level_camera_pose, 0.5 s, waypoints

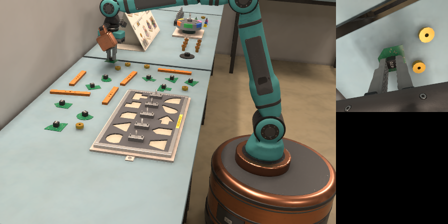R -218 604 1746, 0 100 0, 95 0 -33, 15. Camera 647, 3 44 90, 100 -6 0
R445651687500600500595500467015

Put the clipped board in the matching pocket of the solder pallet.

R456645639500600500596500473000
